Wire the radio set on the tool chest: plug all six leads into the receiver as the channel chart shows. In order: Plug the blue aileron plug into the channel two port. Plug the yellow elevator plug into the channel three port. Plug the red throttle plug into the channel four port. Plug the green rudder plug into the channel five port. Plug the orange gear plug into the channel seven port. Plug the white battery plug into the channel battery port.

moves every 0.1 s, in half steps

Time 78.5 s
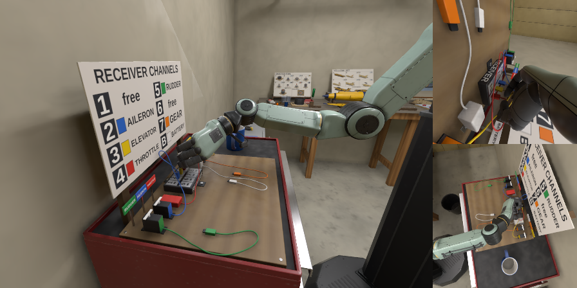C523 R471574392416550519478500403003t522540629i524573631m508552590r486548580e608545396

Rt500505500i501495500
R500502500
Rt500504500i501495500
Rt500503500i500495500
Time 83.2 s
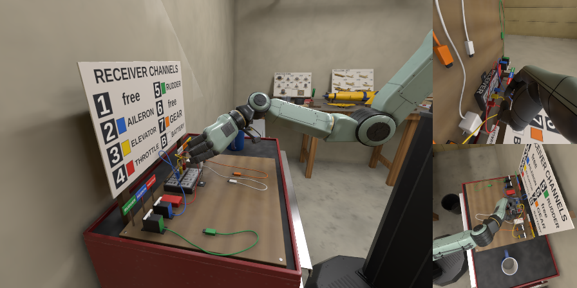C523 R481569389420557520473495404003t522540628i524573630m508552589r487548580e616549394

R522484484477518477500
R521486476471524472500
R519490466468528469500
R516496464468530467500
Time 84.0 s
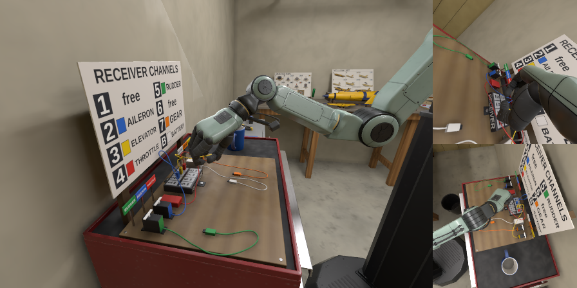C523 R491569375464593510427478436003t522540629i524573630m508552590r487548580e612548389

R511502467468542469500
R513504467468546469500
R513504467471550469500
R511502467473552471500
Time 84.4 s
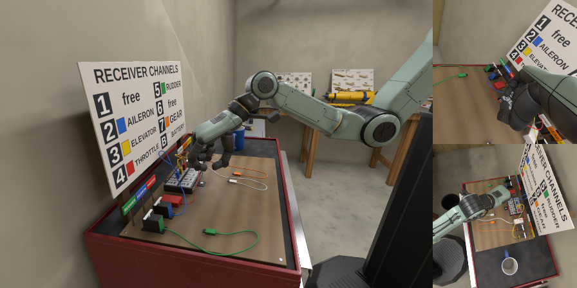C523 R495570367488599496405487471003t522540629i524573630m508552590r487548580e610546385

R511502467474554472500
R512504465478556473500
R512504465481560476500
R513504467484562478500
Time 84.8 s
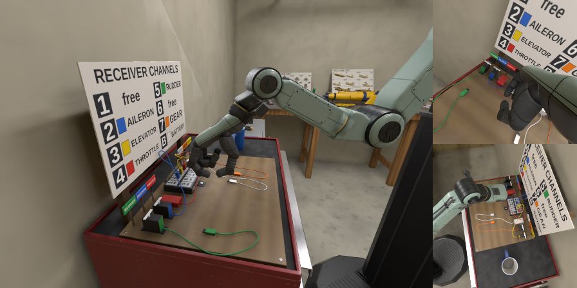C523 R498571359502598480402506517003t522540629i524573630m508552590r487548580e607545380

R513504467489564482500
R512504465492566488500
R513504464495566490500
R513504464498566496500
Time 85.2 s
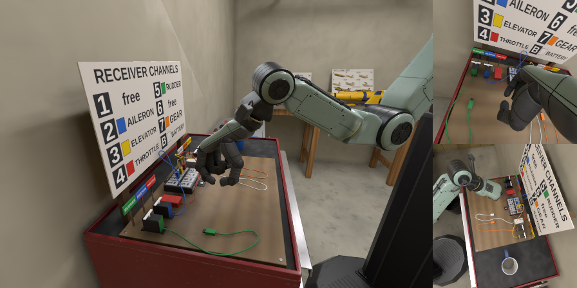C523 R501571351499596474423516562003t522540629i524573630m508552590r487548580e606543372

R513504464501568501500
R513504464503568505500
R513504461505566510500
R513506461507564514500
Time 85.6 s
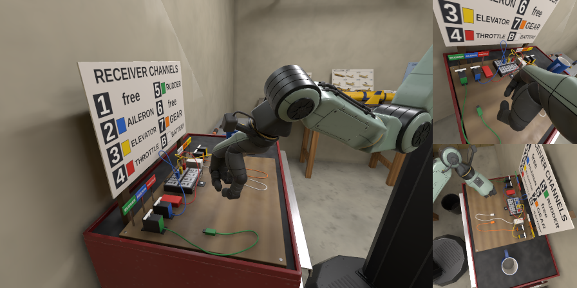C523 R503572343481596481463511592003t522540629i524573630m508552590r487548580e605540361

R513508461508560518500
R512508460508554521500
R510508464508546521500
R508508470507538519500
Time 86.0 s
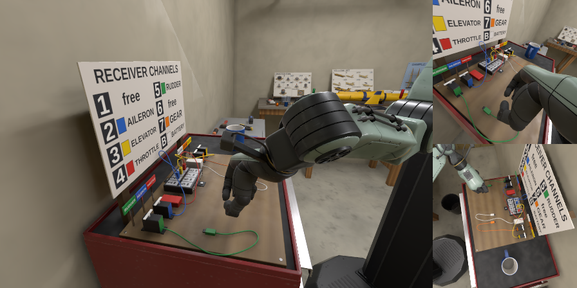C523 R505574336461592498501502600003t522540629i524573630m508552590r487548580e604535351

R507508474507530517500
R506508478505522512500
R503512479503514508500
R501520477
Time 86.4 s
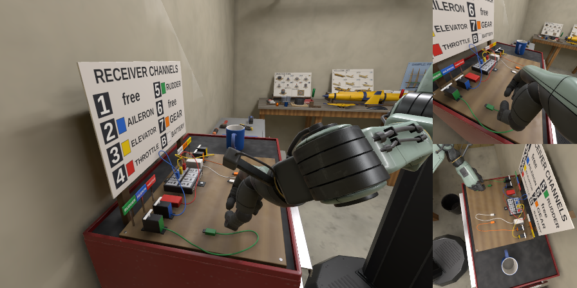C523 R505576331454588508516499599003t522540629i524573630m508552590r487548580e602530344

R495526482
R490532494
R492524501
R496510502
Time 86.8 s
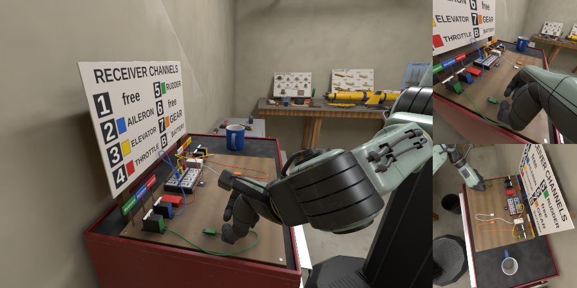C523 R504582330454588508516499599003t522540629i524573630m508552590r487548580e600527342

hold
hold
R497500500t500499500
R483506504499500501500t500498500i500502500
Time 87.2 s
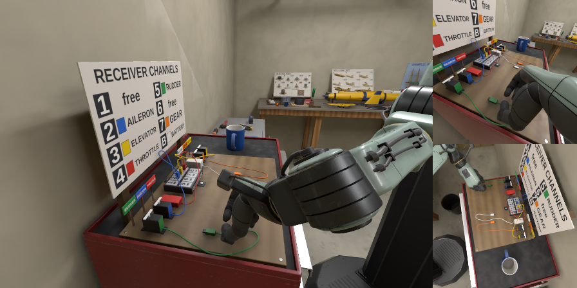C523 R503582330454588508515500599004t522540628i524573630m508552590r487548580e600527342

R471512509
R471520509t500498500
R479526506499500499500
R490524502
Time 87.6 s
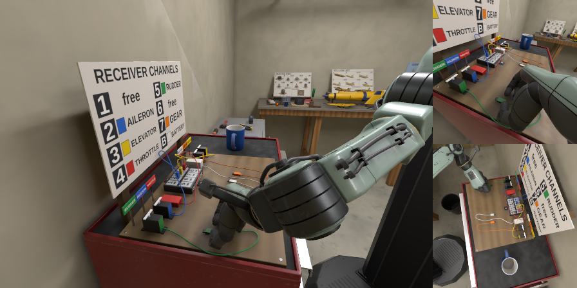C523 R497587331454588507516500599007t522538628i524575630m508552590r487548580e594520341

R497518500
R500512500
hold
hold
Rt500502501i500499500
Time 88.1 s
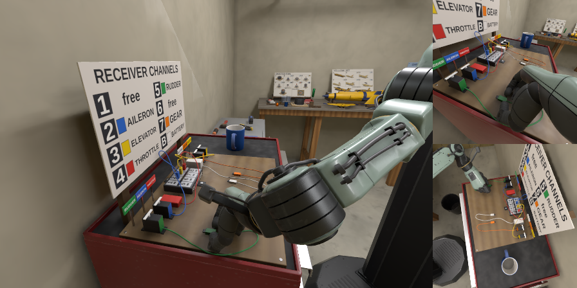C523 R497589331454588507516501599007t522538628i524575630m508552590r487548580e593518341

Rt500505501i500496501
hold
R499504501500500500500i500495500
Rt499503500i500495500
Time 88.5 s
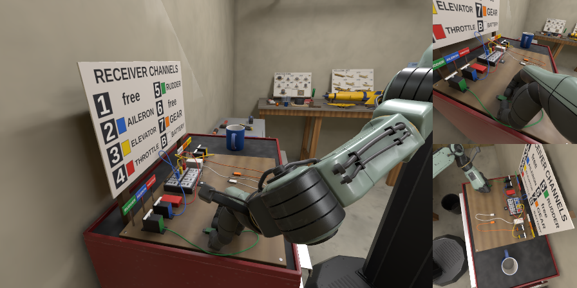C523 R497588331453588507516501599001t523542629i524571631m508552590r487548580e593518341

R500504500t499498500i500499500
Rt500500499i500498499m500500499r500500499
Rt501502498i501497497m500500496r500500496
hold
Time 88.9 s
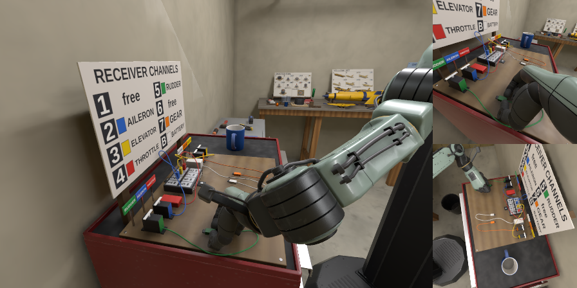C523 R497589331453588507516501599000t523542628i524569630m508552588r487548578e593519341

Rt500504499i501496499m500500496r500500496
Rm500500496r500500497
Rm500500496r500500497
Rm500500496r500501497
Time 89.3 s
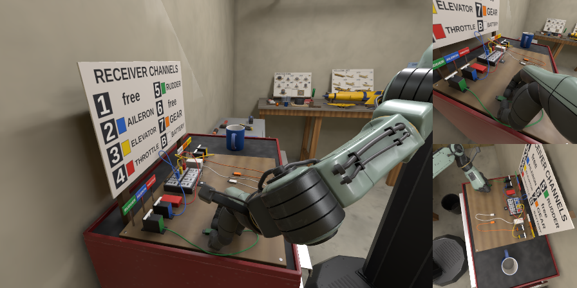C523 R497589331453588507516501599000t523542628i525569630m508552582r487548573e593519341

hold
Rm500500496r500501497
hold
R500500500m500501497r500501497
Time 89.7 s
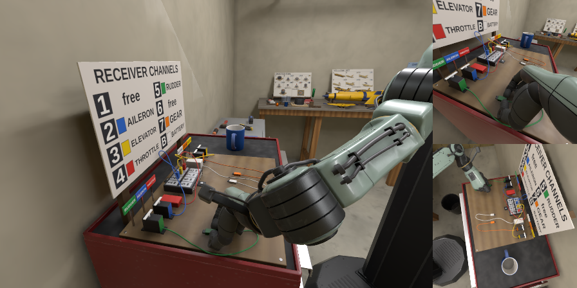C523 R497589331453588507516501599000t523542628i525569630m508552578r487550570e593519341

R500490500
R499478501t500503499m500501499r500502499
R495462503t501501500i500498499m500500501r500501501
R489454504m500500503r500499503
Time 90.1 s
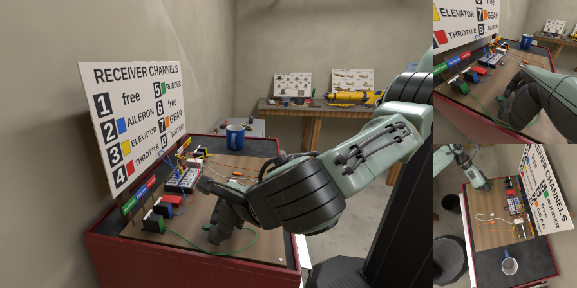C523 R497584331454588507516501599000t523542628i525569631m508553577r486552568e594520341

R479456506m500499504
R475466507t500502499i500499499r500499503
R483482504
R494494500
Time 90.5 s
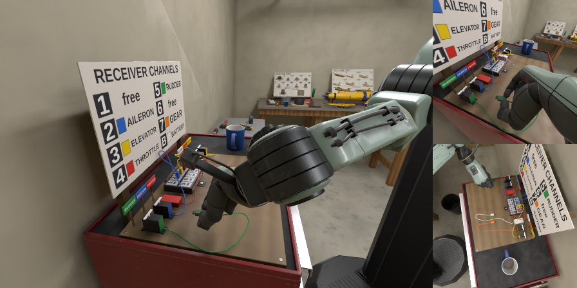C523 R492577333454588507515501599000t523542628i524569631m508552580r487550572e591517341

Ri500497499m500500502
hold
R500500500500498500500
R499498504498492496500
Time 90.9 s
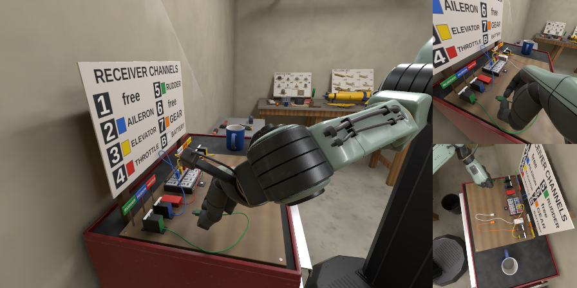C523 R492576332454588506515501599000t523542628i524569631m508552582r487550572e591517342

R496494510497486492500
R498492514495480488500
R497490516495472485500
R495490517495464482500
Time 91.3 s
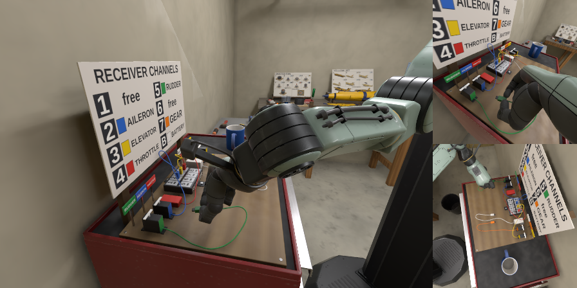C523 R492575335462592497500503600000t523542628i524569631m508552582r487550572e594523347

R493490520493456481500
R494490522492448482500
R493490523493444483500
R493490523496440486500
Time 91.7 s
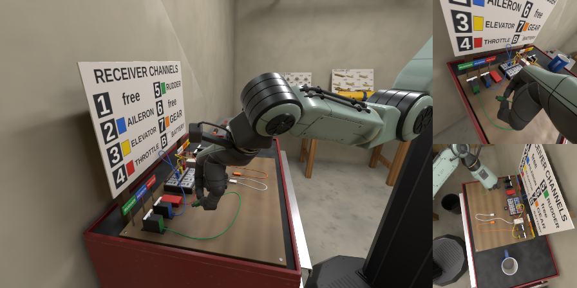C523 R491573339480596481463511592000t523542628i524569631m508552582r487550572e596530356

R493490523496436489500t501503499m500500499
R493492523498432493500t501504499i501496498m500501498r500500499
R493494523500430497500m500501497r500501498
R493494523503430503500t500505498i501495498m500500497r500501497
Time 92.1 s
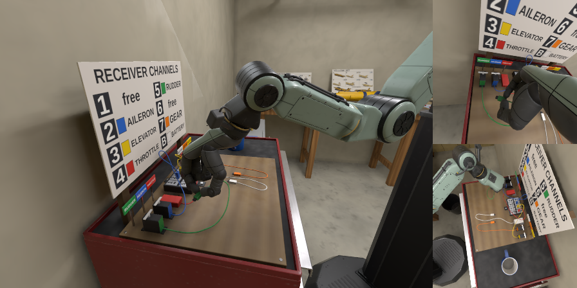C523 R491571343498597475423515562000t523543628i525569631m508553580r486550571e597535366

R493496523506432508500m500500497r500501497
R494496522508434512500m500501497
R496498520511436515500t501505498i501495497r500501498
R494496519514440520500
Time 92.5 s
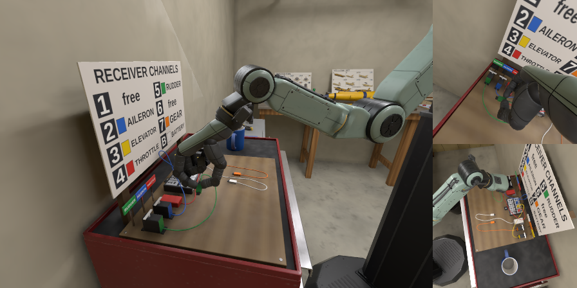C523 R489570348502598482401505516000t523543628i525569631m508554576r486552568e600538373

R496496520517442523500
R496498520519442524500
R496498520522444527500
R497498521525448530500
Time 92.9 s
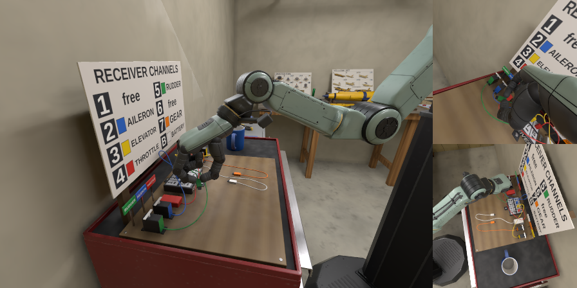C523 R488569353488599495405487472000t523543628i525569631m508554576r486552567e603542379

R497496521528452532500
R497498521529454534500
R498498520531456535500
R497500521533458535500
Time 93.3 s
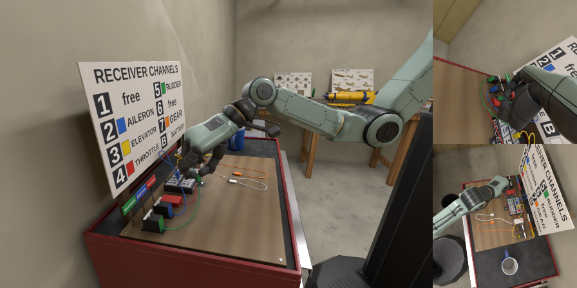C523 R486568359462592508427476436000t523543628i525569631m508554576r486552567e609546382

R496500523533462535500
R497502524535464536500
R497502524535468536500
R497506524533470535500
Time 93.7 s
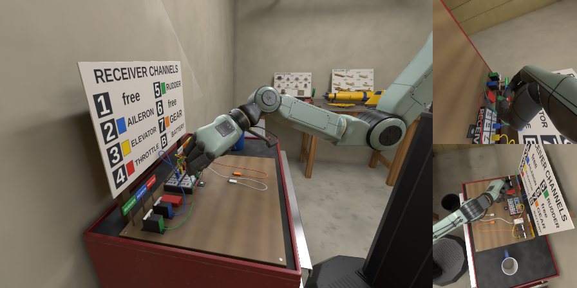C523 R484568364435575516454480413000t523543628i525569631m508554576r486552567e615549385

R497508521532474533500
R496512520527480529500
R497514516524484524500t501504499i501496498
R496518510518488519500t500503499i500497498r500499501
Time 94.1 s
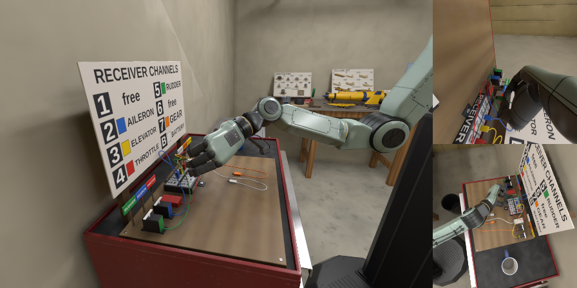C523 R482569369418554518473492404000t523543629i525569631m508554576r486552567e619552386

R495520506511494512500t500502499i500498499m500499502r500499502
R496524504507498507500m500499503r500499503
R497524503503498503500m500499504r500499503
R497520500r500499503
